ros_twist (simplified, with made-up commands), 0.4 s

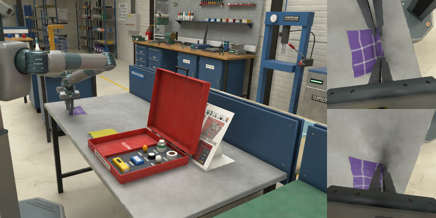R 523 -24 837, 17 19 -97, -76 65 -1, 9. L 590 53 838, -19 -23 -96, -75 66 0, 4. Base. Camera -1022 -1390 1513, 88 37 -31, 39 -92 2

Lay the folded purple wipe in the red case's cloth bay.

right_twist: {linear: {x: 0.001, y: 0.002, z: 0.030}, angular: {x: 0.01, y: 0.00, z: 0.00}}
right_gripper: {position: 0.006}
left_twist: {linear: {x: 0.000, y: 0.000, z: 0.030}, angular: {x: 0.01, y: -0.01, z: 0.01}}
left_gripper: {position: 0.004}
cmd_vel: {linear: {x: 0.000, y: 0.000}, angular: {z: 0.000}}
